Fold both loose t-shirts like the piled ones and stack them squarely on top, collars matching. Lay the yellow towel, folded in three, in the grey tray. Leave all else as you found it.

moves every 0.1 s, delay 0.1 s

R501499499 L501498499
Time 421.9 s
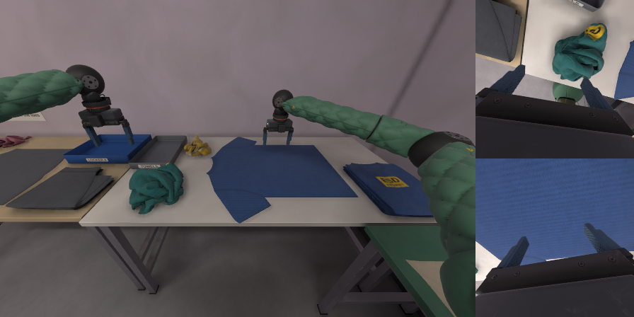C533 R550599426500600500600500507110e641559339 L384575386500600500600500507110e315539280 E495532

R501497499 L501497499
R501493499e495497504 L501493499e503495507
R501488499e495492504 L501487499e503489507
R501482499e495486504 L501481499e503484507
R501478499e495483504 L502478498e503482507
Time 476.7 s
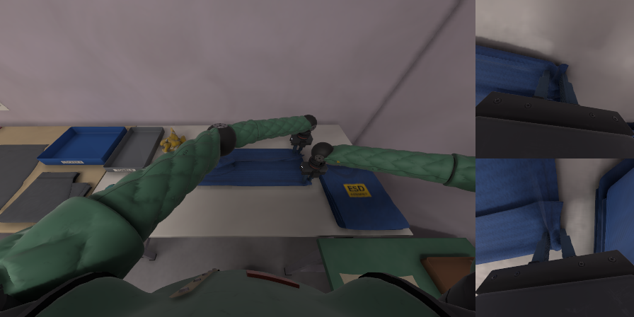C550 R589683362500600500600500498020e676580285 L589683413500600500600500498020e481598351 E500549

R497501498 L495501498
R497501499500500500494 L495501499500500500493
R496502499 L496502499
R497501499500500500496 L496502499500500500497
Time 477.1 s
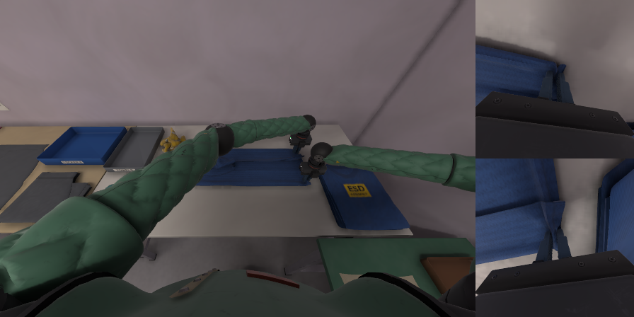C550 R588683362500600500600500498011e676580286 L587683413501600500600499498010e479599351 E500549

R497501499 L496501498
R497502499 L496501498
R496502498 L496502499
R496501498 L496502499
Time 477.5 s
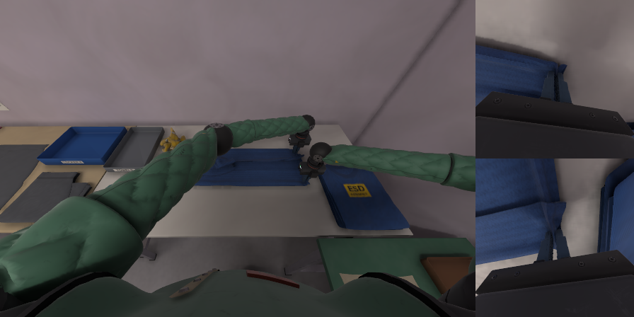C550 R587683363500600500600500498008e675580286 L586683413501600500600499498005e478599352 E500549

hold
L497501499
R499502499
hold
hold
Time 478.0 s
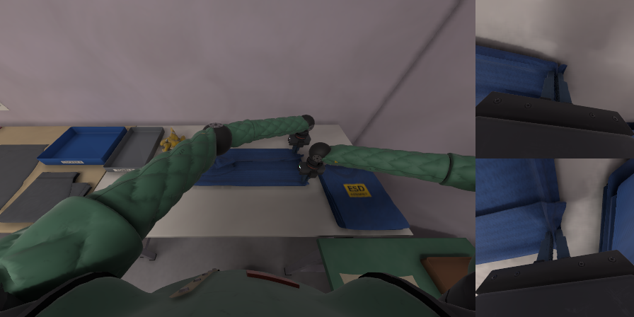C550 R586683362500600500600500498008e675580286 L586683413501600500600499498005e477599352 E500549

L498502498500500501495
hold
R498498499 L496497499500500500500
R493486499499500498500 L492486499500500499500
R487473499499499497500 L487473499500500498500
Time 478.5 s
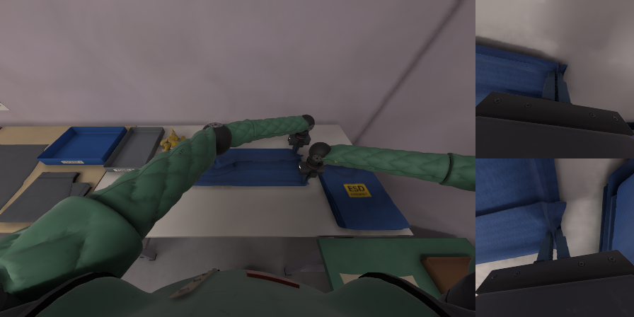C550 R586682362501600500600499498008e674580287 L585682413501600500600499498003e475598353 E500549

R482464499500499497500 L483464499500500497500
R480464498500500497500 L481463498500500497500e479488509
R478465498500500497500 L480465498499500497500e479488508
R478467499500500497500 L478466498499500497500e479490508
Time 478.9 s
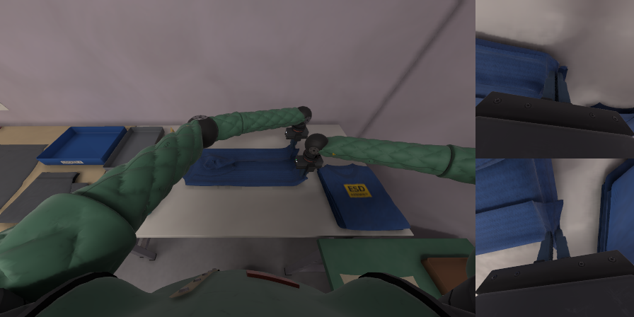C550 R578668362505600500600495498008e673577291 L578668413505600500600495498003e461593358 E500549

R476469500500500497500 L476468499500499497500e475492507
R474470500500500496500 L474470499500500497500e473493505
R470470499500500496500 L471470500500500497500e472493505
R468470499500500497500 L469469500499500497500e472493504
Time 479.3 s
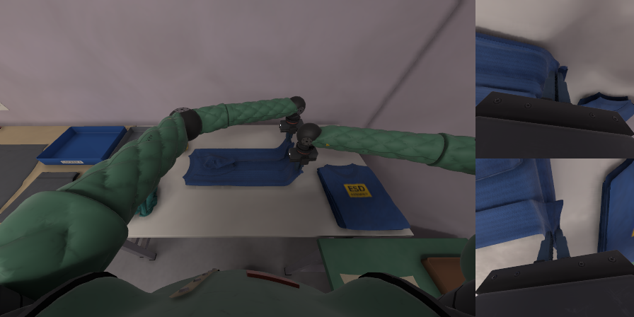C550 R566654362511599500599489498008e668575300 L566653413510600500600490498003e446588361 E500549

R467472499500500497500 L468472499500500497500e471494503
R466474499500500497500 L467474498500500497500e469496501
R465477499500500497500 L466476498500500497500e469497500
R463477499500500497500 L463476499499500497500e467496499
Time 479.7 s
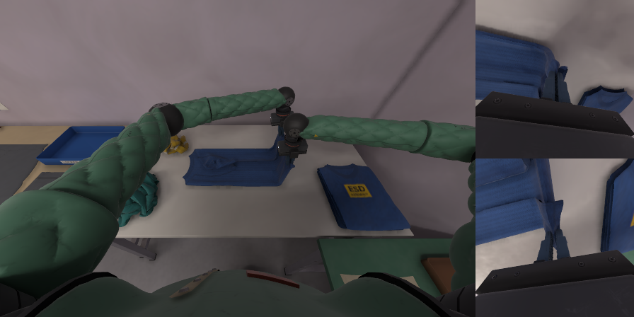C550 R554645362514599500599486498008e660573312 L554645413514599500599486498003e430585363 E500549

R461479500500500496500 L462479499499500496500e466497498
R460481500500500496500 L462481499500500496500
R459484499500500497500 L461483499500500497500
R458485499500500497500e462496534 L459484499500500497500
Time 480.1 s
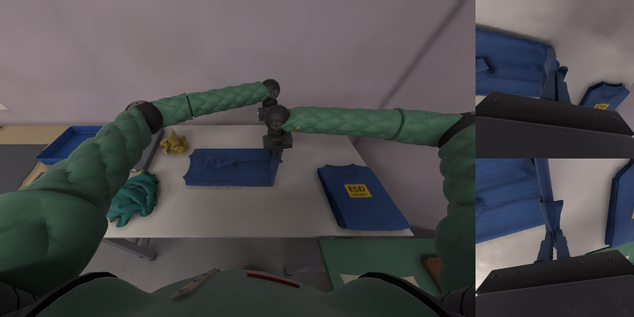C550 R537636363520598500598480498008e648572326 L537636413519598500598481498003e413583361 E500549

R458487499500500497500e460497533 L458487499500500497500
R458489499500500497500 L458490499500500497500
R457492499500500497500 L459492499500500497500
R456494499500500497500e454488530 L458493499500500497500e466503488
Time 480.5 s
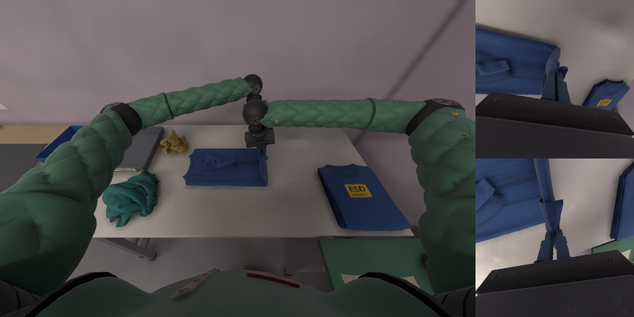C550 R519633363524597499597476498008e631570340 L520632413523597500597477498003e396583357 E500549

R457497499500500497500e453481529 L458496499499500497500e467502487
R457498499500500497500e452488526 L457498499500500497500e466504485
R458501499500500497500e453500522 L459501498500500497500e468507484
R458503499500500497500e451491521 L459503499500500497500e470507484
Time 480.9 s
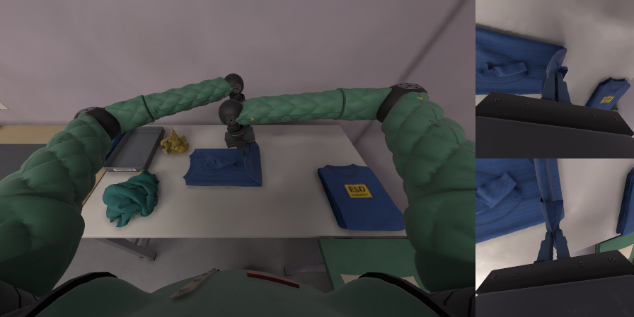C550 R502633364528596499596472498008e613565351 L503633414528596500596472498003e381583351 E500549

R458505499500500497500e449486520 L459505500500500497500
R460507499501500497500e452495516 L460507499500500497500
R461510499500500497500e453506513 L462509498500500497500
R462513499500500497500 L463512499499500497500
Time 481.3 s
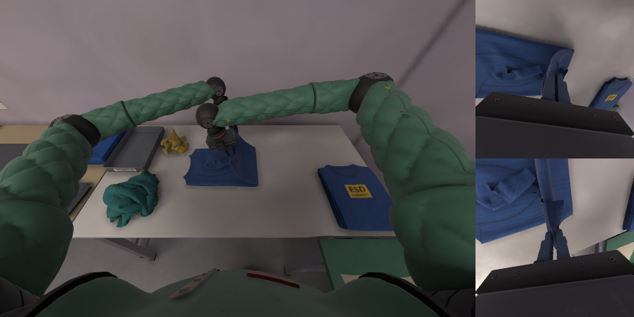C550 R487637364533594499594467498008e593562359 L488636414532595500595468498003e367585342 E500549

R464514499500500498500 L465515499499500497500
R466515499501500498500 L466515500500500497500
R466518499501500497500 L467518499501500497500
R468520498500499497500e452500505 L469518498501500497500
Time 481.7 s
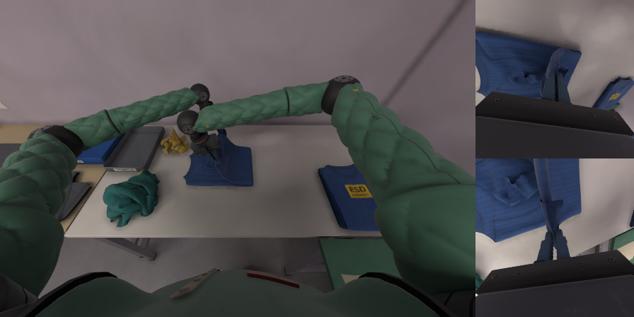C550 R470645364537593499593463498008e575566362 L472644414536593499593464498003e357589334 E500549

R469521498500499497500e453495504 L470521498500500497500e485512483
R471521500501500498500e457504501 L472522499500500497500e489510486
R473524499500500498500 L473524499500500497500e490510486
R476526499500500497500 L476526499500500497500
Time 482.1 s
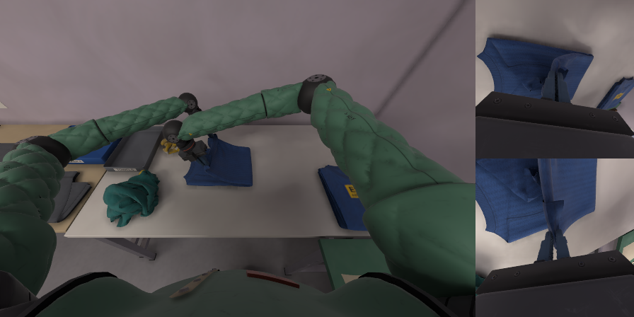C550 R460654365541591499591459499008e559566363 L462653415540592499592460498003e350593327 E500549

R478527499500500497500 L478526500500499497500
R478527499501500497500 L479527499500500497500
R481528499501500498500 L481528499500500497500
R483530498500500497500 L483529499500500497500
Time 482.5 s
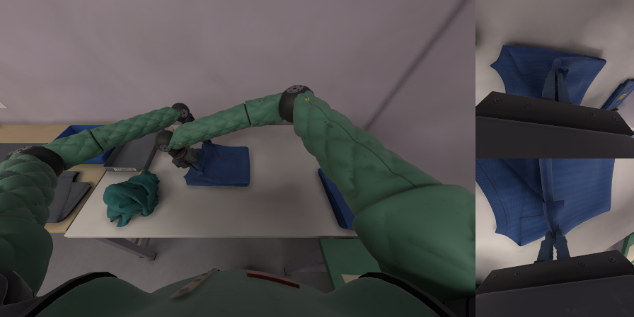C550 R450667365545589499589455498008e545574361 L452667415545589499589455499003e346598321 E500549

R486530499500500497500 L486529499501500497500
R489525499 L489526499501500497500e503513496
R494514499 L494515499
hold
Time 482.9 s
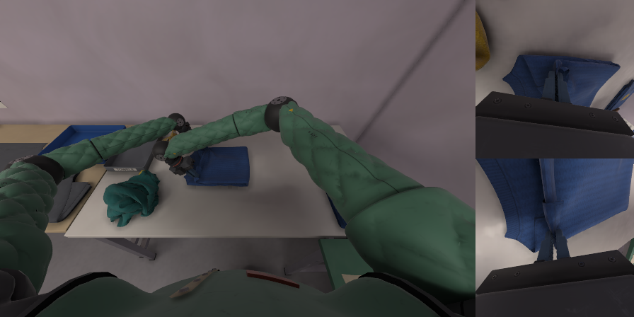C550 R446677365548588498588452499008e538580359 L448676415548588499588452498003e345602317 E500549

hold
hold
R501498499500500499500
L501498499
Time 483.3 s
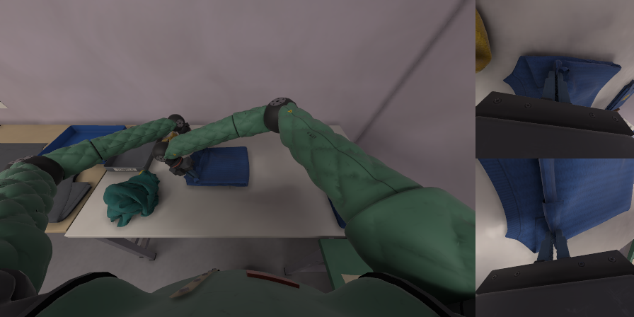C550 R446676365548588499588452499008e537580359 L448676415547588499588453498003e345602317 E500549

L502498499
hold
hold
hold
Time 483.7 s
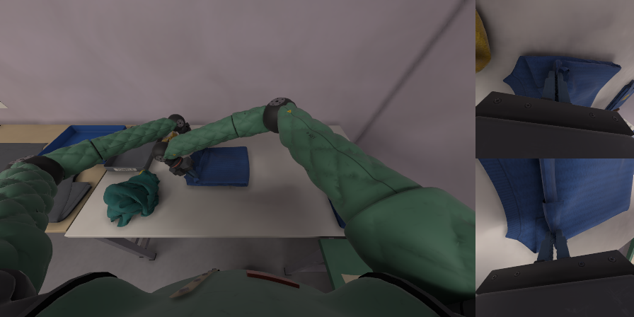C550 R446676365548588499588452499008e537580359 L448676415548588499588452498003e345602317 E500549

hold
R501499499500500506507 L502498499500500506512
R502498499500500511522 L503498499500500511527
R504498500500500514500 L505498500500500514500
R503498499500500515531 L504498499500500514538
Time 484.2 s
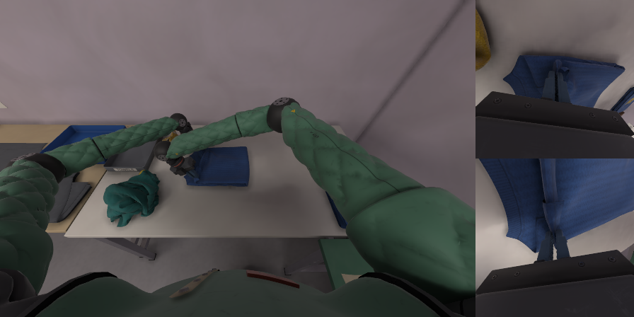C550 R447676365537593499593463499030e545581360 L449676415536593499593464498028e348600321 E500549

R502498499501500514500 L503498499500500514500
R501497499501500514515 L502498499500500514515
R501497498500500514500 L503498499500500514500
R502497499500500514515 L503497499500500514515
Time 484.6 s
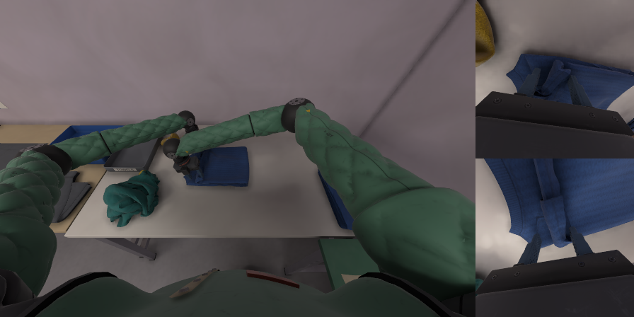C550 R446676365520598500598480498060e557582361 L450676415520598500598480498060e352597327 E500549

R502497499500500514500 L503497499500500514500e520492521
R502498499500500514500 L504498499500500513500
R502502499500500509500 L502502499500500508500
R501506499 L501506498
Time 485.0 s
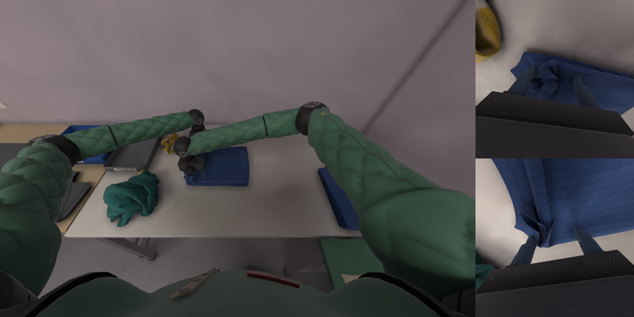C550 R447675365501600500600499498075e568586359 L450675415501600500600499498075e357593333 E500549

R499509498 L499509499500500501500
R498508498500500500497 L499509499500500500497
R495504499500500500505 L495504499500500500505
R490500499500500500504 L488499499500500500490
